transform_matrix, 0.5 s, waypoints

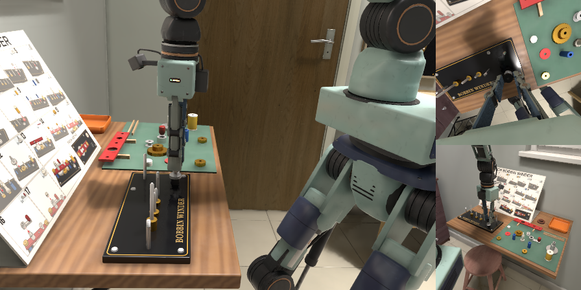R 443 -97 871, 0 0 -100, -50 -86 0, 29. Base. Camera 689 492 1137, -46 -81 -35, -88 47 7
matrix: 0.864 -0.504 -0.001 0.443 -0.504 -0.864 -0.003 -0.097 0.001 0.003 -1.000 0.871; gripper: 0.029
base: 0.000 0.000 0.000

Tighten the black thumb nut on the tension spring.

matrix: -0.006 -1.000 0.000 0.443 -1.000 0.006 0.002 -0.097 -0.002 0.000 -1.000 0.871; gripper: 0.020
